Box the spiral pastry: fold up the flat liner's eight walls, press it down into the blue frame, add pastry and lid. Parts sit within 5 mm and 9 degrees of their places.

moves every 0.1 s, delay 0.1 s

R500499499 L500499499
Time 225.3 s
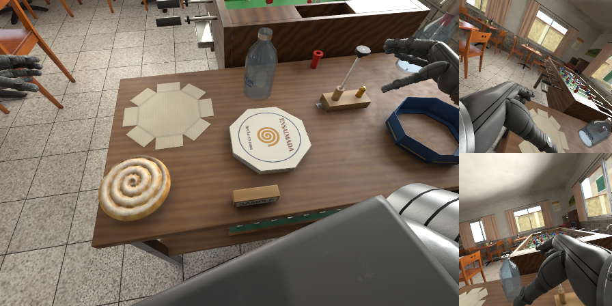C557 R579565344417543535520465591081t513490603i518589604m503590605r489590602l476588586e611591242 L411562332583538541548490413080t513510603i518411604m503411605r489410602l476412586e389591234

B500503497
B500511489
B500523478
B499535467
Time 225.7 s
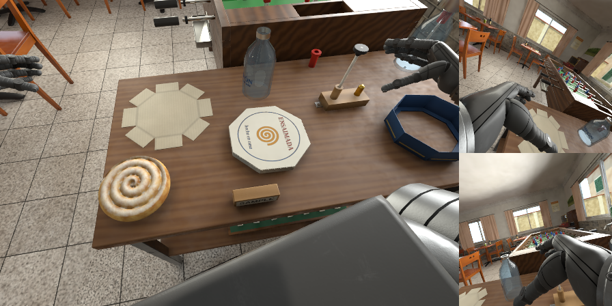C557 R579566344416542535521465591081t513490603i518589604m503590605r489590602l476588586e611591242 L411562332583539541548489413080t513510603i518411604m503411605r489410602l476412586e389591233

B500545457
B500554448
B501561441
B501566436
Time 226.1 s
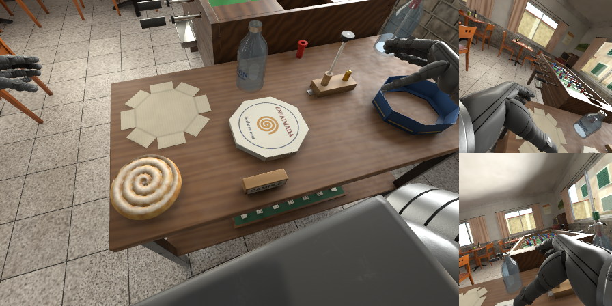C557 R579565344417543535520465591081t513490603i518589604m503590605r489590602l476588586e613591245 L411562332583538541548489413080t513510603i518411604m503411605r489410602l476412586e391591233

B502569433
B502571431
B502570432
B501567435
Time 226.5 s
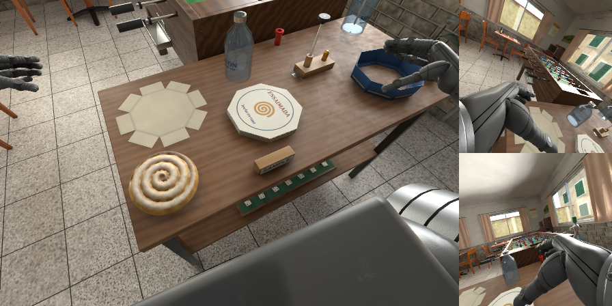C557 R579565344417543535520465591081t513490603i518589604m503590605r489590602l476588586e614591246 L411562332583538541548489413080t513510603i518411604m503411605r489410602l476412586e392591234

B501562440
B501555446
B500547454
B500537464
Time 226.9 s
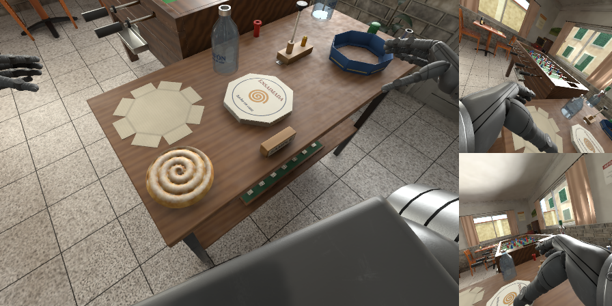C557 R580565344417543535520465591081t513490603i518589604m503590605r489590602l476588586e612591242 L411562332583538541548489413080t513510603i518411604m503411605r489410602l476412586e390591235

B500526475
B500514486
hold
hold
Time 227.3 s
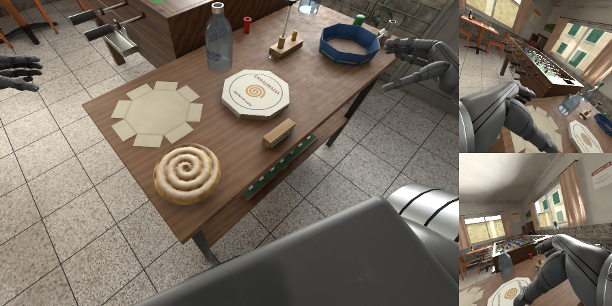C557 R580565344417543535520465591081t513490603i518589604m503590605r489590602l476588586e612591242 L411562332583538541548489413080t513510603i518411604m503411605r489410602l476412586e390591235

L502499499
hold
hold
hold
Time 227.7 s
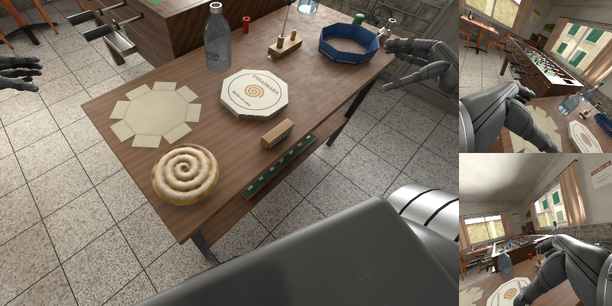C557 R579565344417543535520465591081t513490603i518589604m503590605r489590602l476588586e611591242 L411562332583538541548489413080t513510603i518411604m503411605r489410602l476412586e389591234

hold
hold
R495502501501498499500t500505501i500495501m500494500r500495500l500496502 L502503503501500503500
R487505503503496497500t500511501i500489501m500489500r500489500l500492504 L505508509501500507500
R476510506506492495500t500511501i500487501m500488500r500488500l500492504 L510515518502501514500
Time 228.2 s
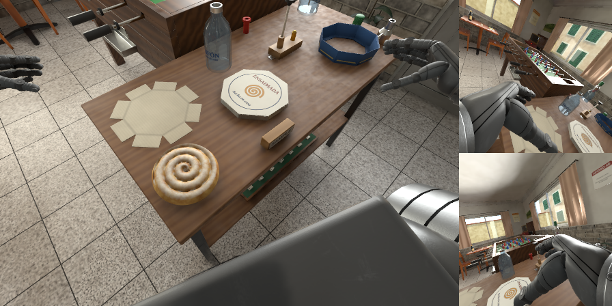C557 R579566344417543535519464591080t513493604i518585605m503586605r490586602l476585587e611591242 L411563333582540541548491413080t513510603i518411604m503411605r489410602l476412586e389591235

R465514509508489493500t500512500i500489500m500488500r500488500l500494503 L514522527503501520500
R453519513511485490500t500511500i500489500m500488500r500488500l501492502 L520530536504502527500
R444523516513482488500t500511500i500490500m500488500r500488500l501489502 L524537543505502532500
R438526517514480487500t500512500i500489500m500488500r500488500l500489501 L527542548505502536500
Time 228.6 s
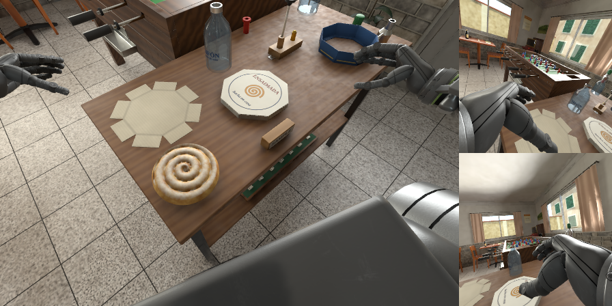C557 R564572348416548526500452588046t513509605i518568606m503568605r490568602l477572592e610595250 L417573344569560541546507412080t513510603i518411604m503410605r489410602l476412586e392591243

R435527518514479486500t500510500i500495500m500495500r500495500l500490500e498504544 L528543550506501538500
R433527518515479486500t500503500i500495500m500495500r500496500l500497500e497501549 L529544550506501539500
R433528518515478486500t500503500l500496500 L529544550506501539500
R433528517515478486500t500505499i500494499m500497499r500498500 L529545549505502538500
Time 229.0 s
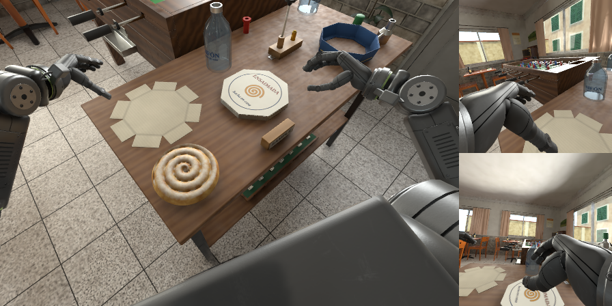C557 R544581353419556516475442577031t513517605i518561606m503561605r490562602l477564592e609596261 L424587360542580543537528412080t513510603i518411604m503410605r489410602l476412586e398592252

R433527517515478486500t500501500i500499500m500499500l500499500 L528543548505502537500
R433527517516479486500l500499500 L525539543505502533500
R433527518516479486500t500499500i500502500m500501500 L521533536505501528500
R433527518516479486500 L516524526504501521500
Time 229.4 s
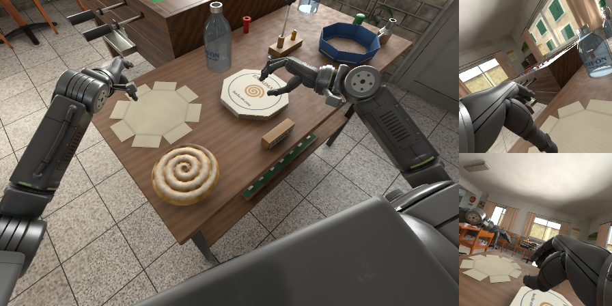C557 R521591359426567507448436556027t513519605i518559606m503559605r490560602l477562592e603597280 L432602376508588547520545413080t513510603i518411604m503410605r489410602l476412586e409593264

R432526517515479485500 L510517517503501514500
R432526517515479485500 L505509508502500508500
R433525516515480486500
R440523514514481488500
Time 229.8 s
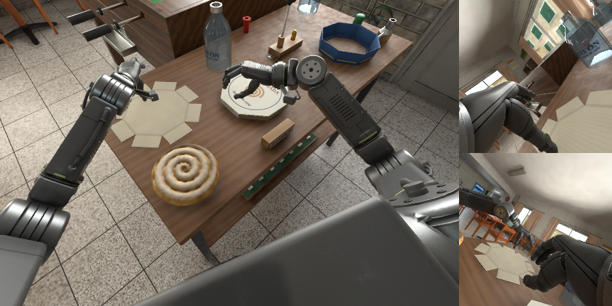C557 R497602366438578502424440526028t513519604i518560605m503560605r490560602l477561592e583600302 L435608382494587550511550414080t513510603i518411604m503410605r489410602l476412586e417593269

R449519512512484490500 L500499499500500500500
R462514509509488492500
R473509506506492494500
R485505502504496496500
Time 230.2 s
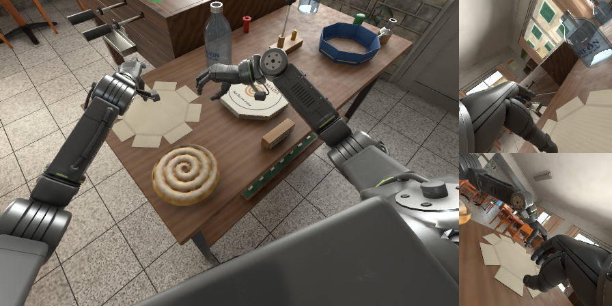C557 R482608369446584502416446506028t513519604i518560605m503560605r490560602l477561592e569599311 L435608382493587550511550414080t513510603i518411604m503410605r489410602l476412586e418593269

hold
hold
hold
hold
hold
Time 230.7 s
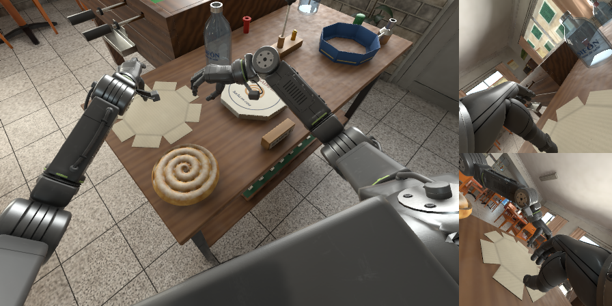C557 R481609370447585503415447504028t513519604i518560605m503560605r490560602l477561592e567598312 L435608382494587550511550414080t513510603i518411604m503410605r489410602l476412586e417593269

hold
R500498498 L500499498
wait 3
R497511499 L499503498
R495521499 L499509498
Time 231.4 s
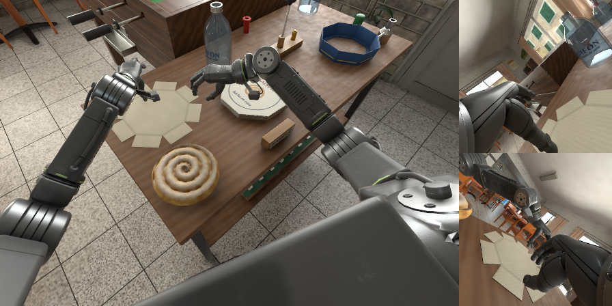C557 R481608369447585503415447504028t513519604i518560605m503560605r490560602l477561592e567598312 L435608382494587550511550414080t513510603i518411604m503410605r489410602l476412586e417593269

R493528499500500501500 L499515499
R494526499 L499519499
R496517499 L500521499
L500522498
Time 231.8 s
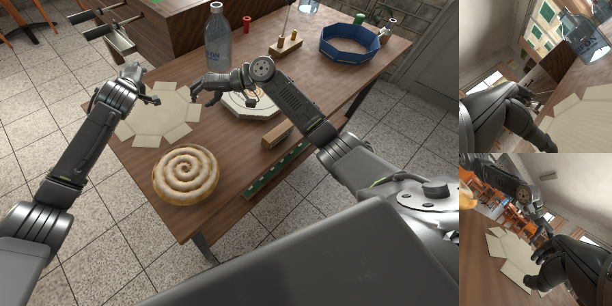C557 R479617369447584502416447504028t513519604i518560605m503560605r490560602l477561592e564601310 L435613382494587550511550414080t513510603i518411604m503410605r489410602l476412586e419595268

L499520498
L500516499
L500510499
hold
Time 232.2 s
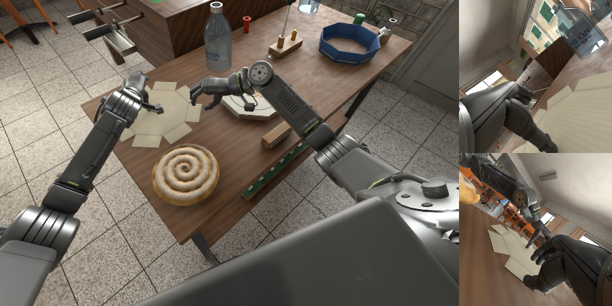C557 R478618369447584503416446504028t513519604i518560605m503560605r490560602l477561592e564602310 L435619382494587550511550414080t513511603i518411604m503410605r489410602l476412586e420597267

hold
R499500500
hold
Lt502502499
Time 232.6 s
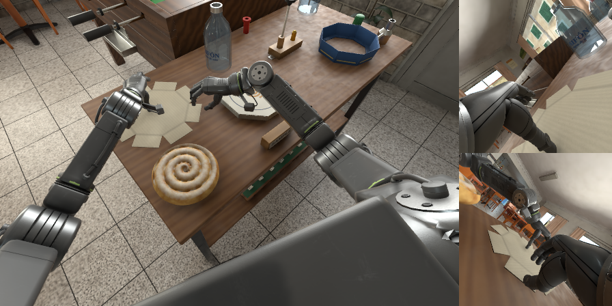C557 R478618370447584503416447504028t513519604i518560605m503560605r490560602l477561592e563602310 L435619382494587549511549414080t511509604i518411604m503410605r489410602l476412586e420597268

hold
R498502500 L499506500t503503499
R496508500499500499500 L499508500
R494513500 L499509500
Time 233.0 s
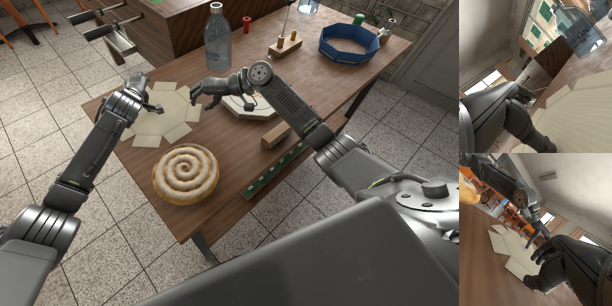C557 R478619370447584503416447504028t513519604i518560605m503560605r490560602l477561592e563602311 L435619382494587549511549414080t512510603i518411604m503410605r489410602l476412586e420597268

R492516500
R491514501 Lt504503499
R490509501 Lt504504499
R489505501
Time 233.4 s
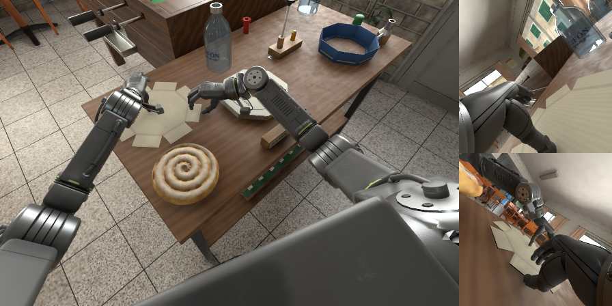C557 R475623370447585502415447504026t513522604i518560605m503560605r490560602l477561592e560603311 L435619382494587548511549413080t511509603i518411604m503410605r489410602l476412586e420597269

R489503501t500496501 Lt505505499
R490502501 Lt505505498
R491502500t499496501
R492501500 Lt506506497
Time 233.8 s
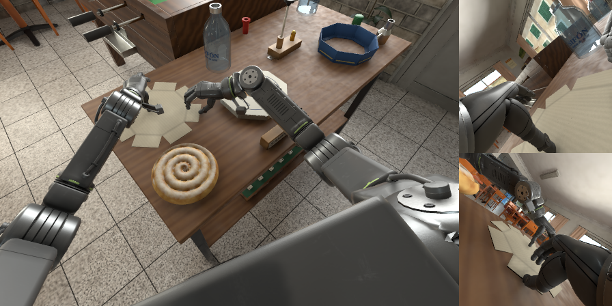C557 R473623371448585502415448504029t514519604i518560605m503560605r490560602l477561592e557602312 L434620383494587548511549413080t511508604i518411604m503410605r489410602l476412586e419597269

R493498500t498499501
R493495500 L499508500t505507498
R492490500t498503500 Lt505507498
R490487500t498506500
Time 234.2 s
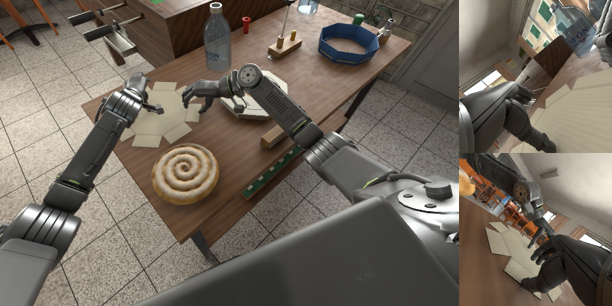C557 R472621371448585502415448505035t513512605i518560605m503560605r490560602l477561592e557602312 L435620382494587548511549413080t511509603i518411604m503410605r489410602l476412586e420597269

R488484500t498509499 Lt503507497
R486485500t498513499 Lt504508497
R483487500t498517498 Lt503508497
R483491500t498520498 Lt504508497
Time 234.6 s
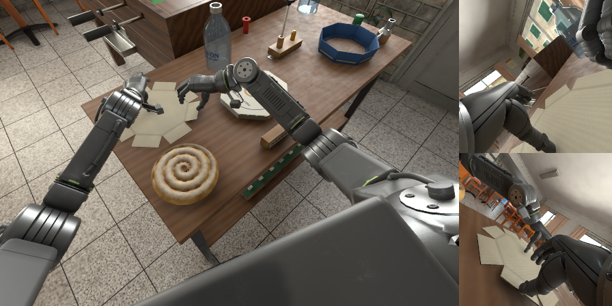C557 R469617371448585502415448505041t513506605i518560605m503560605r490560602l477561592e556600313 L434620382494587548511549413080t510509603i518411604m503410605r489410602l476412586e419597268

R485495500t499523497 Lt505509497
R495499499t501524496
R509501499t502525496 Lt507509497
R519507498t503521496 Lt507509497
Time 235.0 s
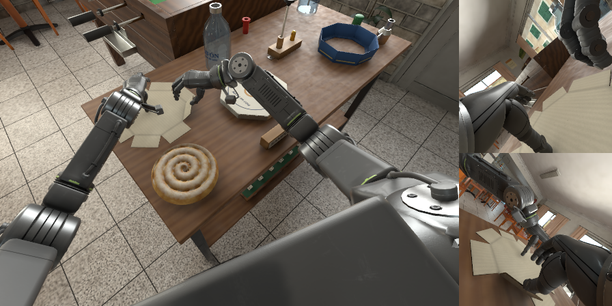C557 R466614371448586502414448504027t510520604i518560605m503560605r490560602l477561592e554599315 L434620383493587549510549413080t506509603i518411604m503410605r489410602l476412586e419597269

R526514498 Lt509509497
R522519498t501492502
R514524499t500487503 Lt507509497
R504521500t500488503 Lt506509497
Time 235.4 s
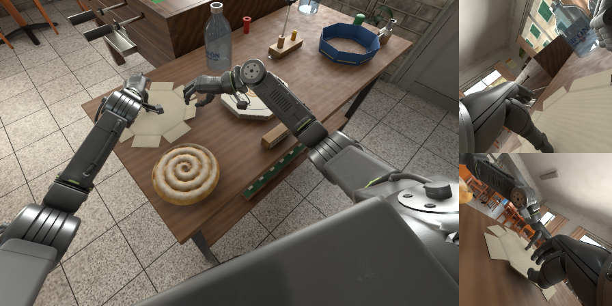C557 R474619370447585502415447504019t512529602i518560605m503560605r490560602l477561592e560601312 L435620382494587548510549413080t507509603i518411604m503410605r489410602l476412586e420597268

R500513499t500493501 Lt507509497
Lt508509497
hold
Lt509509497
Rt501498501
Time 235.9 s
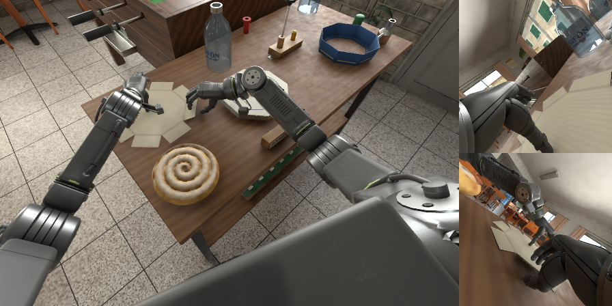C557 R475623370447585502415447504027t512521604i518560605m503560605r490560602l477561592e559603311 L435620382494587548510549413080t507509603i518411604m503410605r489410602l476412586e420597268

Rt501497501
R500500500
R501498503501498500500
R502496505501496500500t501496501
R500500505501496500500 Lt509508497
R497506503t500499500
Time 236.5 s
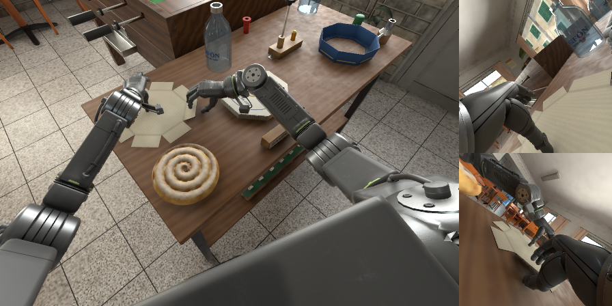C557 R475622371447585501415447501030t513517605i518560605m503560605r490560602l477561592e558602312 L435620382494587548510549413080t507509603i518411604m503410605r489410602l476412586e420597268

R493508501t499501499 Lt508508497
R489507500 Lt507507497
R488505500 Lt508508497
R488503500t499495501 Lt509506498
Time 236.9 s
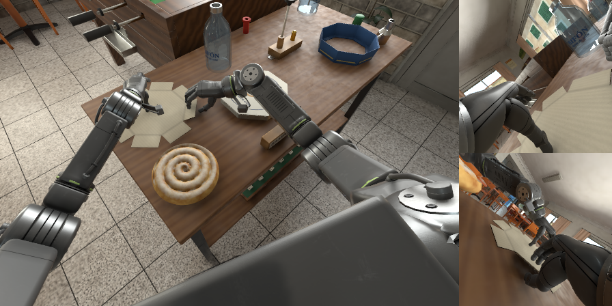C557 R473624372447585501415447500024t513523603i518560605m503560605r490560602l477561592e555601313 L435620382494587549510549414080t508509602i518411604m503410605r489410602l476412586e420597268

R491502499t499494502
R493501499t499493502
R496498499t499493502
R496494499t499492501
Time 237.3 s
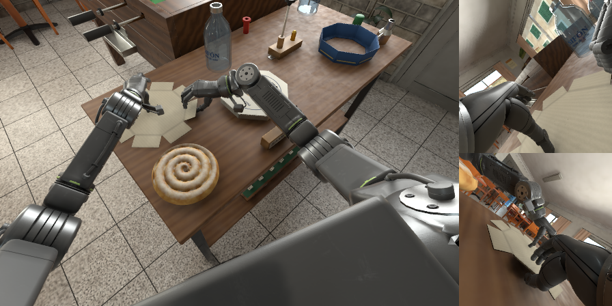C557 R471623372447585501415447500025t513522604i518560605m503560605r490560602l477561592e554601313 L435620382494587549511549414080t509509602i518411604m503410605r489410602l476412586e420597268

R495490500
R494485500t500494500
R492484500t501500500
R490484499t501503500e496493507
